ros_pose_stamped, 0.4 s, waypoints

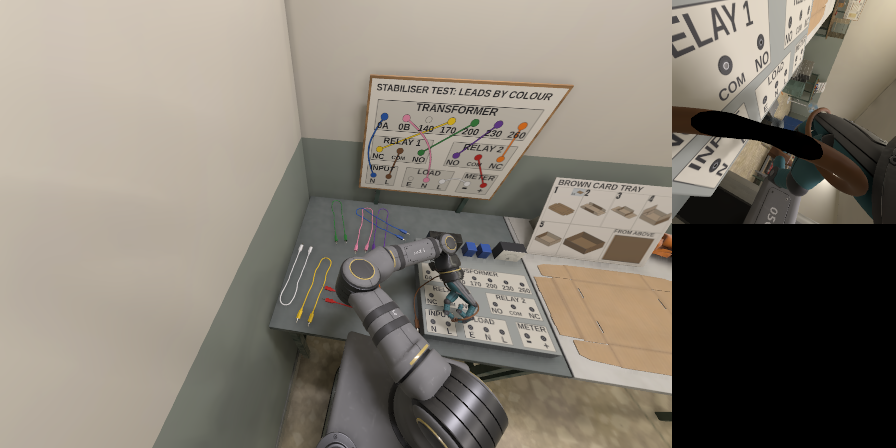R 287 -96 104, -81 17 -56, -20 -98 -1, 2, tips 14 28 91, 15 47 93, 5 38 53. Base. Camera 14 179 765, 62 17 -77, 26 -97 0
pose: {position: {x: 0.2874, y: -0.0956, z: 0.1036}, orientation: {x: -0.878, y: 0.088, z: 0.467, w: 0.051}}
gripper: {position: 0.0021}
thumb: {thumb_x: 0.0145, thumb_y: 0.0276, thumb_z: 0.0908}
index: {index_x: 0.0153, index_y: 0.0470, index_z: 0.0926}
middle: {middle_x: 0.0054, middle_y: 0.0378, middle_z: 0.0528}
base: {forward: 0.0000, left: 0.0000, turn_left: 0.000}

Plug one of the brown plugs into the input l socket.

pose: {position: {x: 0.2867, y: -0.0981, z: 0.0827}, orientation: {x: -0.880, y: 0.089, z: 0.464, w: 0.049}}
gripper: {position: 0.0000}
thumb: {thumb_x: 0.0156, thumb_y: 0.0357, thumb_z: 0.0872}
index: {index_x: 0.0173, index_y: 0.0389, index_z: 0.0881}
middle: {middle_x: 0.0054, middle_y: 0.0371, middle_z: 0.0534}
base: {forward: 0.0000, left: -0.0001, turn_left: 0.000}
